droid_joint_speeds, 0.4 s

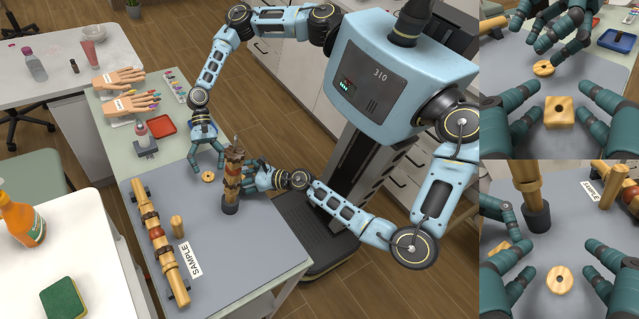R joints 68 59 -98 93 141 -33 6, 500 -137 79, 21 79 -57, 97 -26 0, 58, tips 19 -37 131, 19 37 131, -19 37 131, -19 -37 131. L joints 39 33 -87 109 -10 -29 148, 419 -84 50, 53 -72 -45, -81 -59 0, 42, tips 19 30 131, 19 -29 131, -19 -29 131, -19 29 131. Torso joints 684. Base. Camera 732 381 825, -35 -52 -78, -87 48 7

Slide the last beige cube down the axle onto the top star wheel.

[0.00, 0.00, 0.00, 0.00, 0.00, 0.00, 0.00, 0.48, 0.000, 0.000, 0.000, 0.000, 0.000, 0.000, 0.000, 0.000, 0.000, 0.000, 0.000, 0.000, 0.00, 0.00, 0.00, 0.00, 0.00, 0.00, 0.00, 0.88, 0.000, -0.025, -0.006, 0.000, 0.033, -0.009, 0.000, 0.030, -0.008, 0.000, -0.031, -0.009, 0.000, 0.000, 0.000, 0.000]
